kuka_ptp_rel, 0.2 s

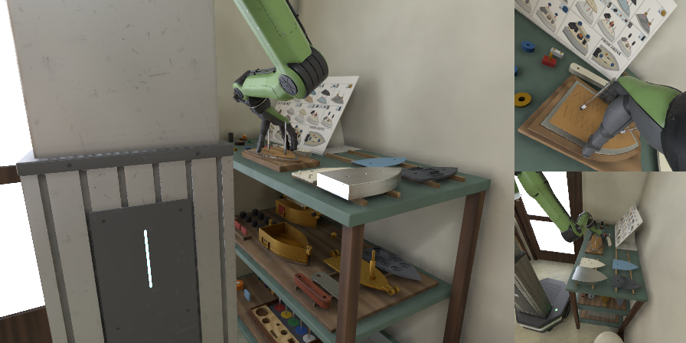R joints -10 36 102 -92 91, 350 -452 841, -4 2 -100, 9 -100 -3, 96, tips 15 -12 123, 21 104 125, 4 106 125, -13 106 122. Torso joints 801. Base. Camera -619 24 1050, 89 -38 -26, -39 -92 -1

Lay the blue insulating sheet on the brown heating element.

PTP_REL {A1 -0.16, A2 0.11, A3 0.42, A4 -0.29, A5 0.12}
